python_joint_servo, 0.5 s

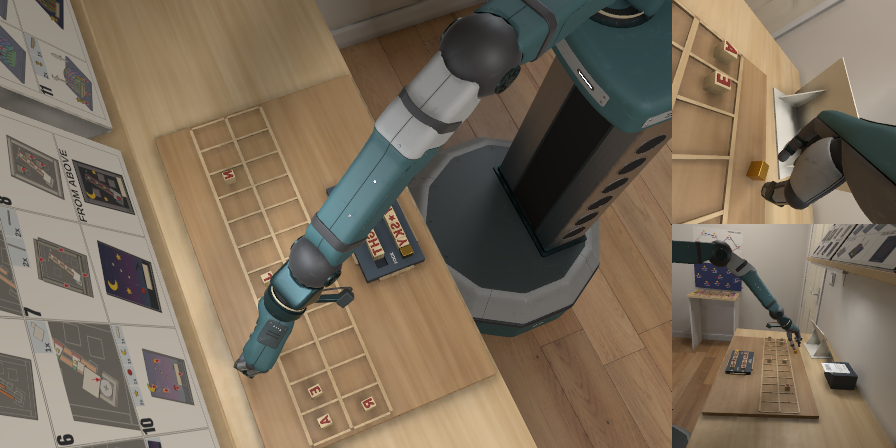R joints -20 78 61 -2 -36, 758 240 63, 31 -27 -91, 67 74 1, 20, tips 15 23 125, 15 71 126, 7 44 74. Torso joints 779. Base. Camera 753 526 1206, -17 -35 -92, -92 38 2
arm.servo_j([-0.342, 1.354, 1.061, -0.037, -0.635])
arm.gripper.move(0.020)
arm.move_thumb(0.015, 0.023, 0.125)
arm.move_index(0.015, 0.071, 0.126)
arm.move_middle(0.007, 0.044, 0.074)
torso.move(0.779)
base.move(0.000, 0.000, 0.000)

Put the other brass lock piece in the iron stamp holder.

arm.servo_j([-0.358, 1.346, 1.197, -0.319, -0.955])
arm.move_thumb(0.015, 0.022, 0.125)
